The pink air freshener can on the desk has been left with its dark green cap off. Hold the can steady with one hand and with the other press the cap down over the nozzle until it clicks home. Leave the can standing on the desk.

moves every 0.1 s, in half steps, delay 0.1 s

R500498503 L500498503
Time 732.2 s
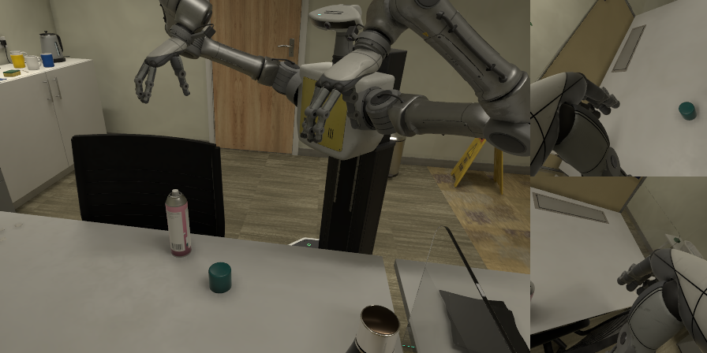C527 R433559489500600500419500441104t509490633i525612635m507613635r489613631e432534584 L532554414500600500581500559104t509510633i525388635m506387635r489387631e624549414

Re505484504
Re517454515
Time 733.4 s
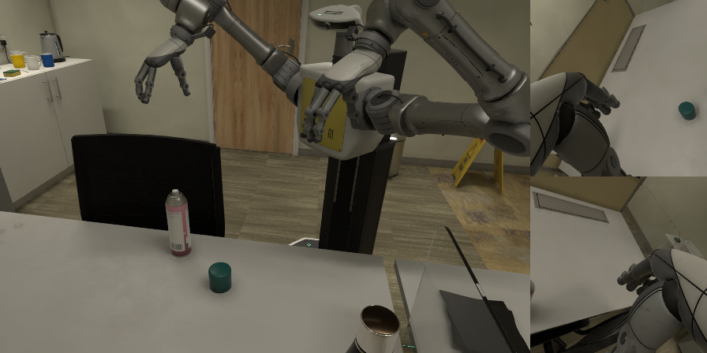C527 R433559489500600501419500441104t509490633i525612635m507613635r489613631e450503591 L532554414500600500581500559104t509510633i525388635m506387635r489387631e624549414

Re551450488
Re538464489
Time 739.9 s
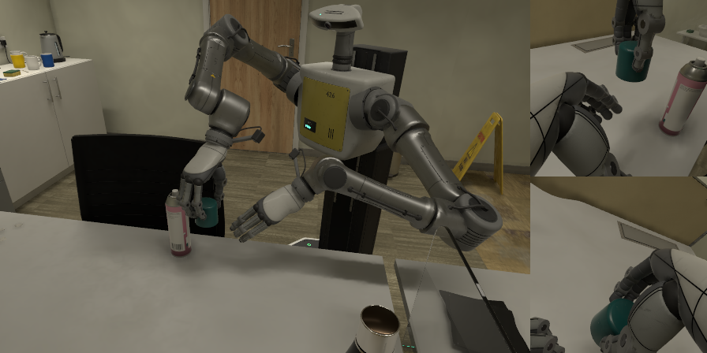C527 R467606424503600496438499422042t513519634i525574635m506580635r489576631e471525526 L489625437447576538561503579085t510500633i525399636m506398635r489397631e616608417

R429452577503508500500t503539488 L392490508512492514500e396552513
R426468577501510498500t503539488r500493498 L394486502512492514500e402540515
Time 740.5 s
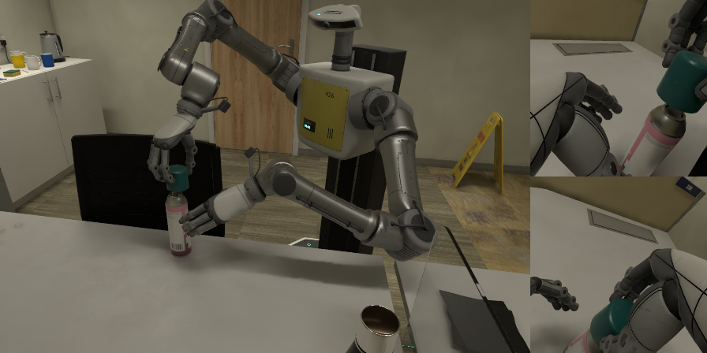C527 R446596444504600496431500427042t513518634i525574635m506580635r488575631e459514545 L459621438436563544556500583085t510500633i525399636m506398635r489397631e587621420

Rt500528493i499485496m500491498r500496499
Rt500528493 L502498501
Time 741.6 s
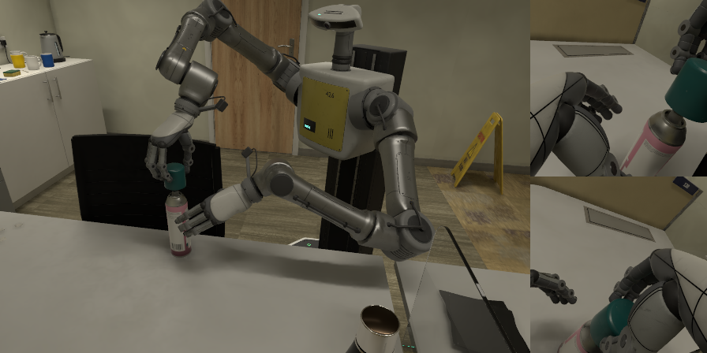C527 R445596445503600497431500428043t513518634i525574635m506581635r489576631e458514547 L458621437435562543555500584085t510500633i525399636m506398635r489397631e585622420

Rt499528494
R500498503t499529494
Rt500531493i498484496 L487510510t501495501i500503500m500504500r500504500
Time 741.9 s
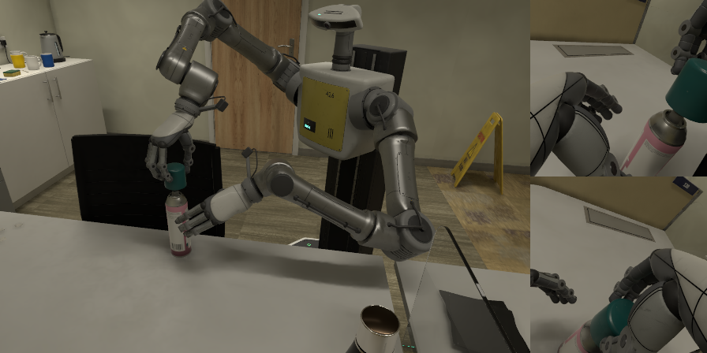C527 R445596445503600497431500428044t513517634i525574635m506580635r489576631e458514547 L458621437435562543555500584085t510500633i525399636m506398635r489397631e585622420

Rt500535491i498482495m500489497r500495499 L464532525t501493501i500504500m500505500r500505500
Rt500534491i498483495 L445550537i500504500m500505500r500505500
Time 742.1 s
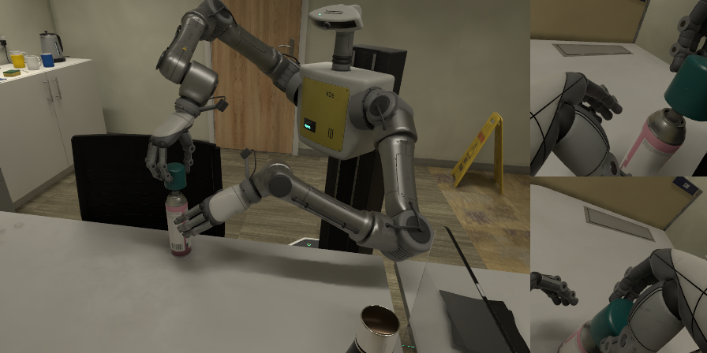C527 R445596445503600497431500428044t513517634i525574635m506580635r489576631e458514547 L456623438435562543555500584081t511498634i525400636m506400635r489399631e584622421

Rt499529493i498485496m500491498r500496499 L439556542i500504500m500505500r500505500
Rt499529493 L448546536t500498500i500504500m500505500r500505500
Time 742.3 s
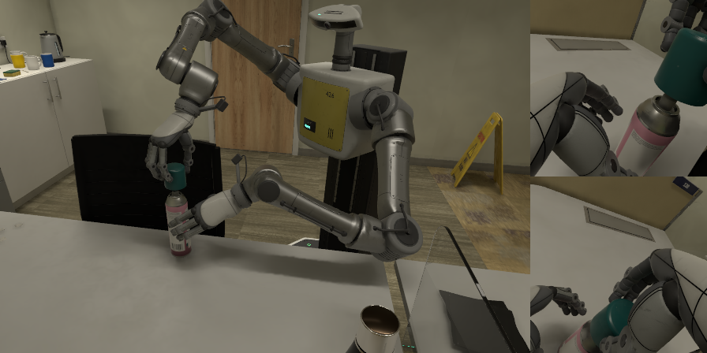C527 R445596445503600497431500428043t513517634i526574635m507580635r489575631e458514547 L450629442435562543555500583074t511493634i525403636m506403635r489402631e579625423

Rt499529493 L465530527t500498500i500504500m500505500r500505500e465524527
Rt499529494 L482516514t500498500i500504500m500505500r500505500
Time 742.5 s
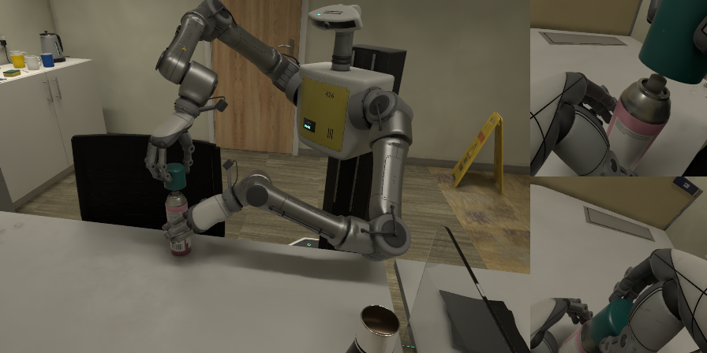C527 R445596445503600497431500428044t513517634i525574635m507580635r489575631e458514547 L445633445435562543555500583070t511492634i525405636m506406635r489406631e574628427

Rt499529493 L494506508t500497500i500504500m500505500r500505500
Rt499529493 Li500504500m500505500r500505500
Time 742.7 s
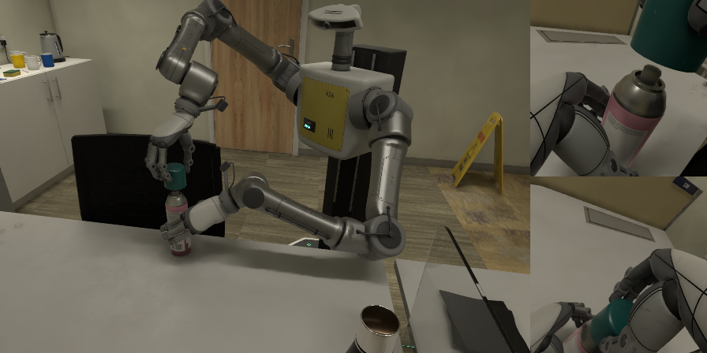C527 R445596445503600497431500428044t513517634i525574635m507580635r489575631e458514547 L443635446435562543555500583067t512491634i525408636m506409635r489409631e573630429

Rt499529493 Lt500497500i500505500m500505500r500505500
Rt499529493 Lt501497500i500505500m500505500r500505500
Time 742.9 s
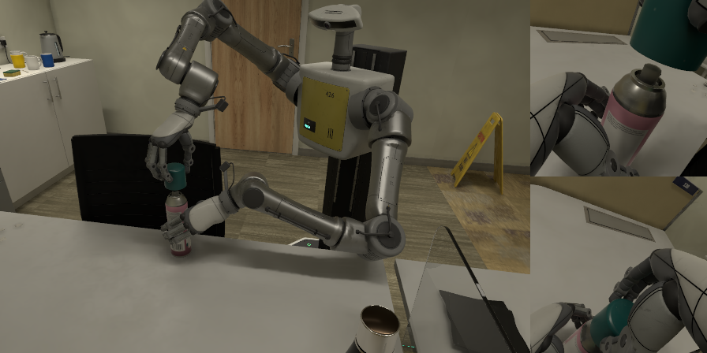C527 R445596445503600497431500428044t513517634i525574635m507580635r489576631e458514547 L443635446435562543555500584062t512490634i525410636m506412635r489412631e572630429

Rt499529493 Li500505500m500505500r500505500
Rt499529493 Lt501497500i500505500m501500500r500505500
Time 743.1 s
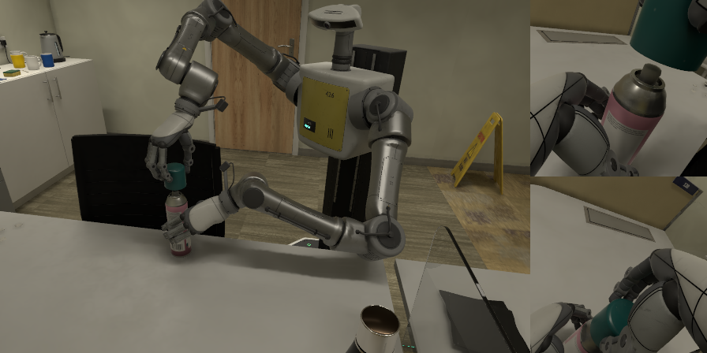C527 R445596445503600497431500428044t513517634i525574635m507580635r489576631e458514547 L443635446435562543555500584058t512488634i525414636m506414635r489415631e572630429

Rt498529493 L499498504t501496500i500505500m500499500r500505500
Rt498529493 Lt501496500i500505500m500499500r500505500
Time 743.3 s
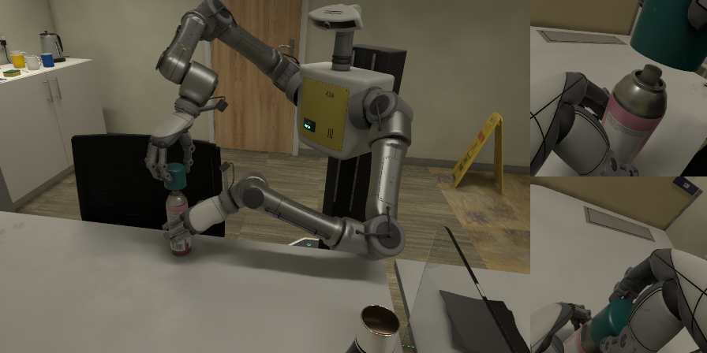C527 R445596445503600497431500428044t513517634i525574635m507580635r489576631e458514547 L443635446435562543555500584055t512487634i525416636m507415636r489418631e572630429

Rt498529493 Lt500500499i500506500r499500500
Rt498529493 Lt500493499i500504499m500502499r500501500
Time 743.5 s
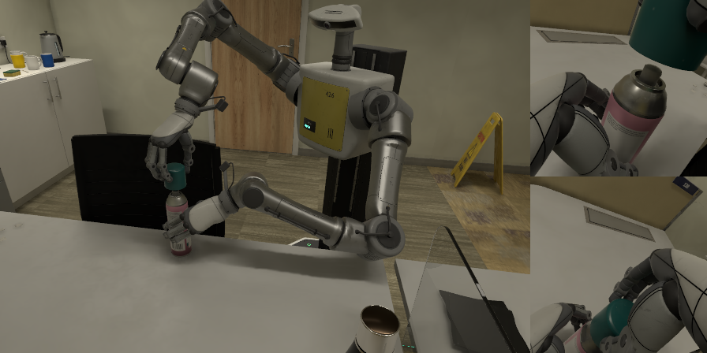C527 R445596445503600497431500428044t513517634i525574635m507580635r489576631e458514547 L443635446435562543555500584053t513486634i525419636m506414636r489419631e572630429

Rt498529493 Lt502477497i499511498m500507499r500503499
R500502503t498529493 Lt503463491i498518495m500510497r500505499
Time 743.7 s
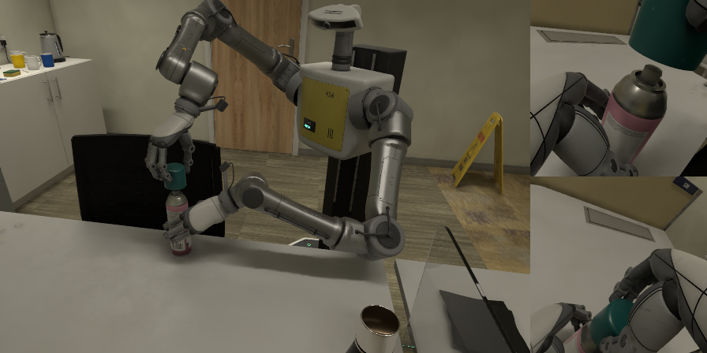C527 R445596445503600497431500428044t513517634i525574635m507580635r489576631e458514547 L443635447435562543555500584052t513486634i525420635m506415635r488419631e572630429

R500518503t498529493 Lt504459489i498521495m500511498r500506499
R499536502t498529493e500518483 Lt504459488i498523494m500512497
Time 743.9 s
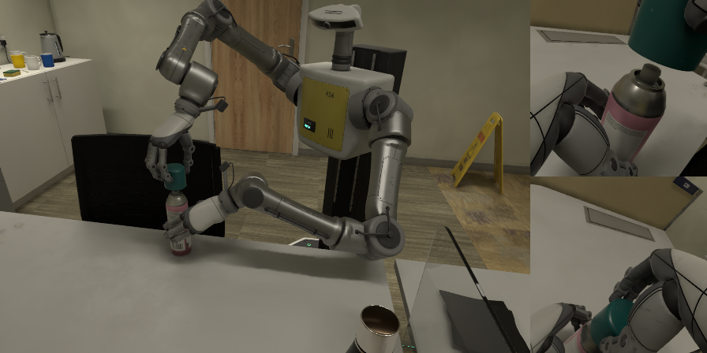C527 R445597445503600497431500428044t513517634i525574635m507580635r489576631e458514547 L443635447435562543555500584049t513484634i525420635m507417635r488419631e572630429

R500542500t498529493 Lt504459488m500513497
R500538500t498529493 Lt504460488r501507499
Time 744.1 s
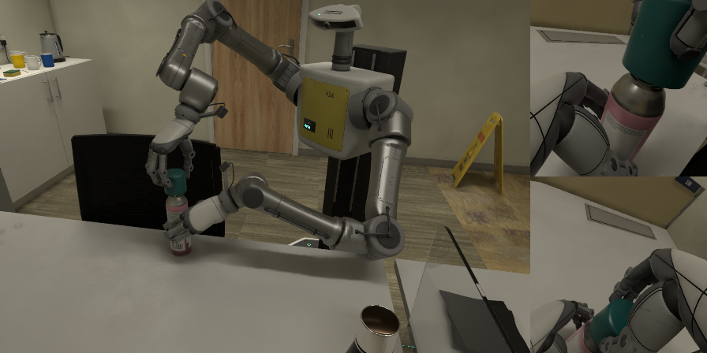C527 R445601445503600497431500428044t513517634i525574635m507581636r489576631e458515546 L443635447435562543555500584049t513483634i525420635m507417635r488419631e572630429

R500530503t499534492i498483495m500489497 Lt504460488
R501524506t499538490i497481494m500488497r501495499 Lt504460488
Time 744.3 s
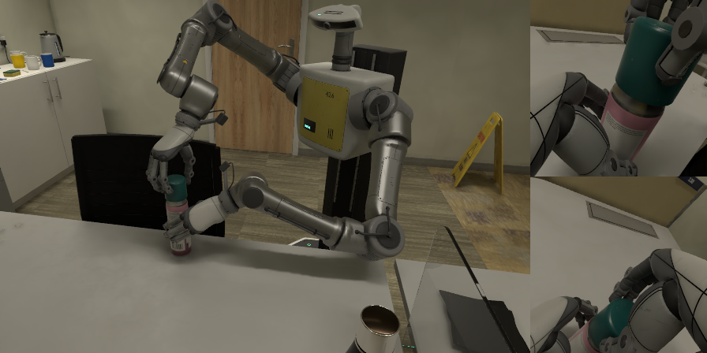C527 R445605444503600497431500428045t513516634i525574635m507581636r489576631e459517544 L443635447435562543555500584049t513483634i525420635m507417635r489419631e572630429

R502522504t500542488i497479493m500487496 Lt503460488
R502522504t500542488 Lt503459488i498523494
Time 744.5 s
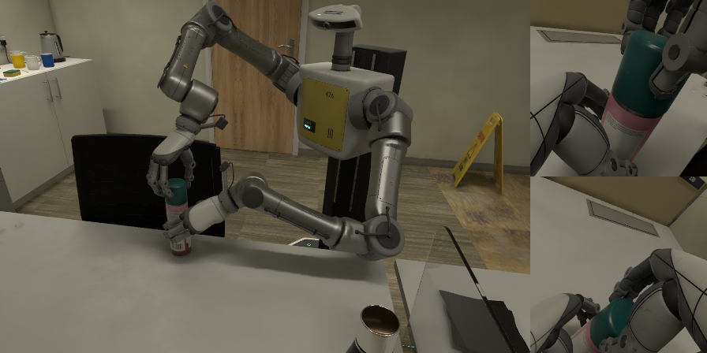C527 R445607444503600496431499428045t513516634i525574635m507581636r489576631e458518543 L443635447435563543555500584049t513483634i525420635m507417635r489419631e572630429

R499522504t500542488 Lt503459488
R499522504t504542487r500495499 Lt503460488
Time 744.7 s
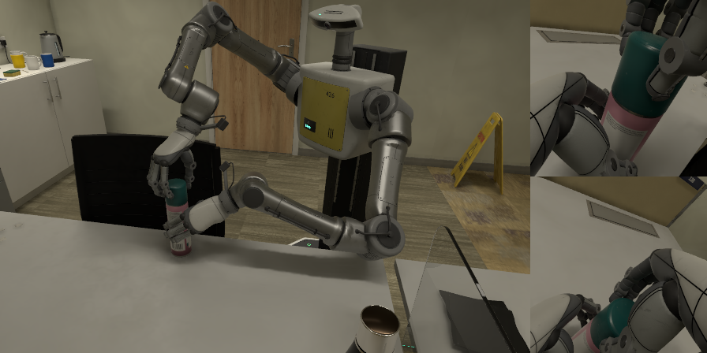C527 R445608444502600496431499428045t513516634i525574635m507581635r489576631e459518543 L443635447435563543555500584049t513483634i525420635m507417635r489419631e572630429

Rt504543487 Lt503460488
Rt504543487 Lt503460488
R501518506t504543487 Lt503460488
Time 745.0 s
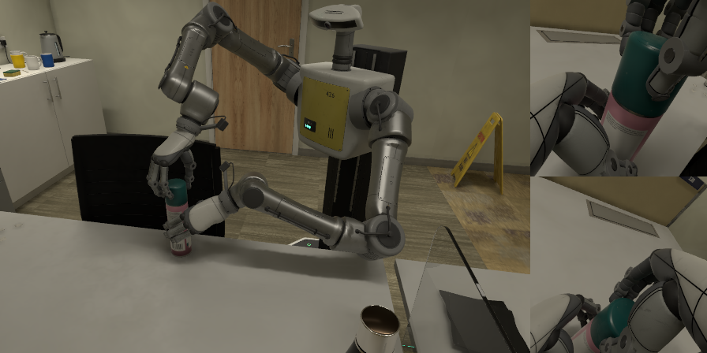C527 R445608444502600496431499428046t513516634i525574635m507581635r488576631e458518543 L443635447435563543555500584048t513483634i525420635m507417635r489419631e572630429

R501506506t504542487 Lt503460488
R499492504t504542487 Lt503460488
R499490504t504542487 Lt503460488
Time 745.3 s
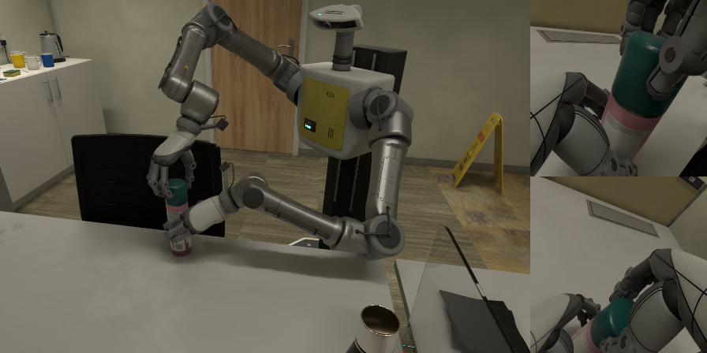C527 R445608444503600497431499428046t513516634i525575635m507582635r488576631e458518543 L443635447435562543555500584048t513483634i525420635m507417635r489419631e572630429

Rt504542488m499486496 Lt503459488
Rt504542488 Lt503459488
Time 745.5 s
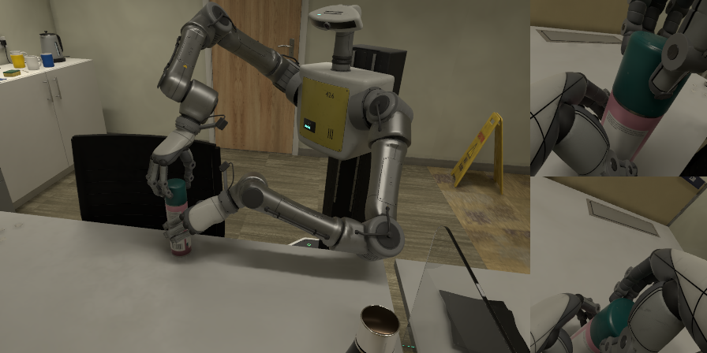C527 R445607444503600497431500428046t513516634i525575635m507582635r488577631e458518543 L443635446435562543555500584048t513483634i525420635m507417635r489419631e572630429

Rt504542487 Lt503459488
Rt503532492i498484495m500489497r500496499 Lt502469493i498517496m499509498r500505499
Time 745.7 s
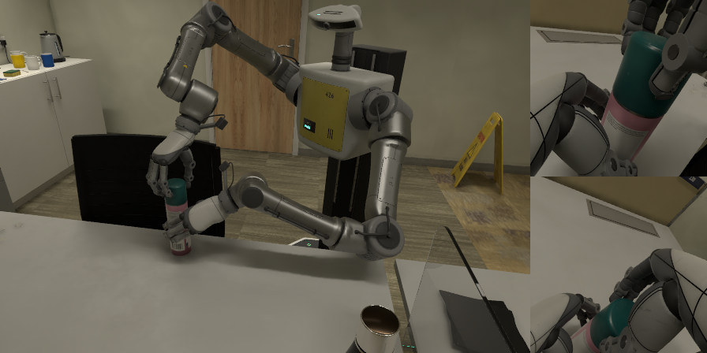C527 R445607445503600497431500428046t513516634i525575635m507582635r488577631e458518543 L443635447435563543555500584048t513483634i525420635m507417635r489419631e572630429

R500498503t501511499i499494499m500496499r500499500 Lt500489499i499506499m500503500r500502500
R500502503t500499500i500501500m500501500r500501500 Lt500501500i500499500m500499500r500499500
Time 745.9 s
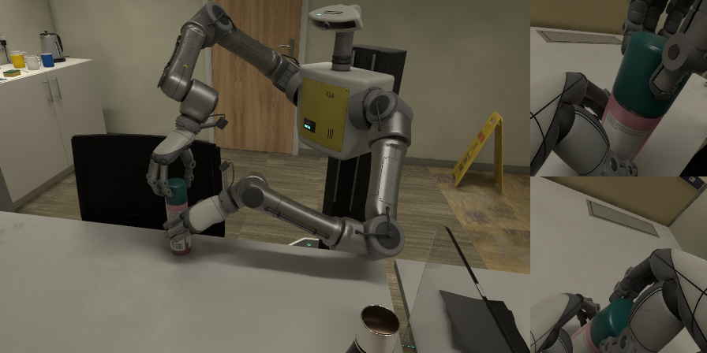C527 R445607445503600497431500428046t513516634i525575635m507582635r488577631e458518543 L443635447435563543555500584049t513484634i525420635m507417635r489419631e572630429

R502502504 L500498503
Ri500501500m500501500r500501500 Li500499500m500499500r500499500
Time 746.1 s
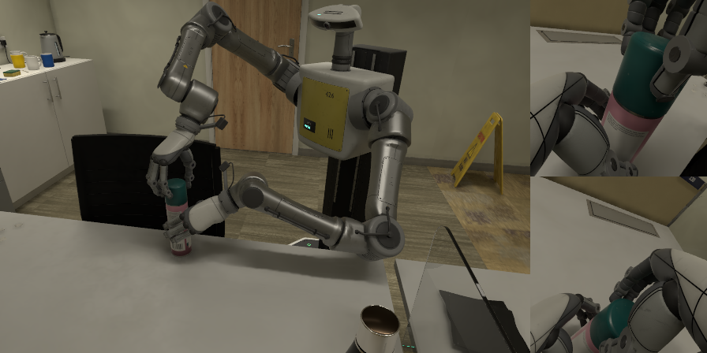C527 R445607444503600497431499428049t513514634i525576635m507583636r488577631e458518543 L443635446435563543555500584052t513486634i525419636m507416635r489418631e572630429

Rt500500499i500501500m500501500r500501500 Lt500500499i500499500m500499500r500499500
R500498503t500498500i500503500m500503500r500503500 L502496501t500502500i500497500m500497500r500497500
R500492503t499496500i500509500m500507500r501509500 L506492499t499505500i500493500m500494500r500493500
